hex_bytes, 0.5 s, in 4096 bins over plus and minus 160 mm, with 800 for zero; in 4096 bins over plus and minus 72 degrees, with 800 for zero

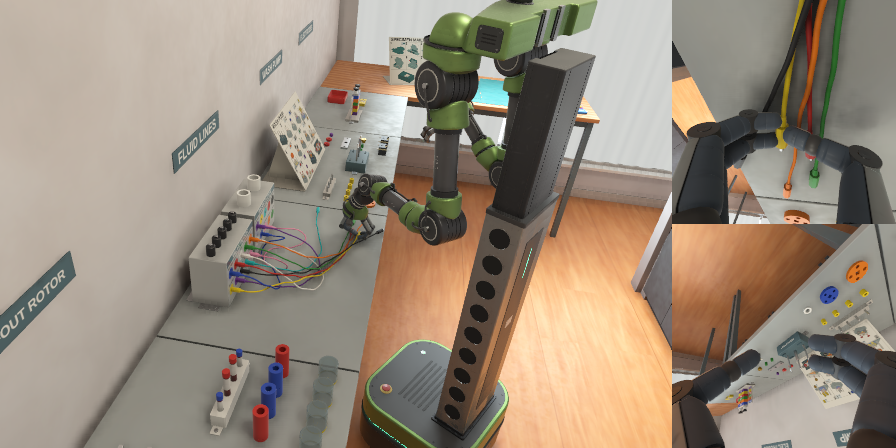R 424 808 1950, -40 88 26, -76 -16 -63, 47, tips 0 -33 130, 12 32 131, -12 31 130. L 146 1039 1582, 17 98 6, -91 13 39, 2, tips 0 8 125, 12 -10 130, -12 -12 131. Base. Camera 1895, 4 53 85, 100 -7 0

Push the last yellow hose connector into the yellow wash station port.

8008008008008008009FB8008008008008008008008008009FFA854157AC7A9505FFF800800800800800800800800800800800800
